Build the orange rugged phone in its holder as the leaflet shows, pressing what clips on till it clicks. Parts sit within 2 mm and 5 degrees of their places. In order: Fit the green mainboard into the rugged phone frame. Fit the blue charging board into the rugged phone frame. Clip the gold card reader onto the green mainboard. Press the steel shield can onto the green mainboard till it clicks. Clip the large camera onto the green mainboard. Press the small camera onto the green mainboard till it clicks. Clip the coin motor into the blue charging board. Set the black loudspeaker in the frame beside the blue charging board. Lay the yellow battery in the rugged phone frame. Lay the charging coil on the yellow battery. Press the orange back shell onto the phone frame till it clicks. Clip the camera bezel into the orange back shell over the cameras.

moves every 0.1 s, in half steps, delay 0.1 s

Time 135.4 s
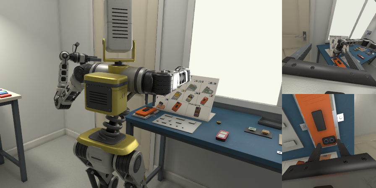C516 R525614594499600500417499556050e567551537 L435537595591507541541501409110e387602550

R493456466512520503540
R493456447520530504540
R490452434525538506540
R488448426526542510520
R486448423528542512500
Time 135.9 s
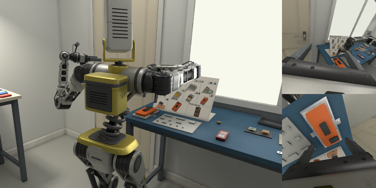C516 R522599579497598520438482577110e581541525 L435537595591507541541501409110e387602550

R487454428526538514500
R489462438520532513500
R493474457512524509500
R495484476507514506500
R498494489503506503500
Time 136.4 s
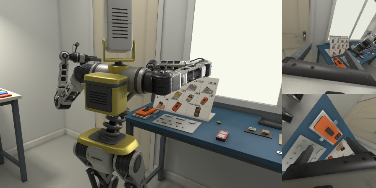C516 R520590565496593538462464585110e588536517 L435537595591507541541501409110e387602550

hold
hold
hold
hold
hold
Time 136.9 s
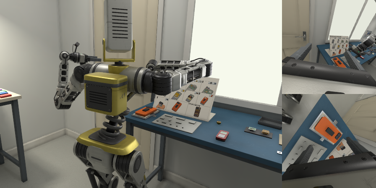C516 R520590565496592539463463585110e589536516 L435537595591507541541501409110e387602550

hold
hold
hold
hold
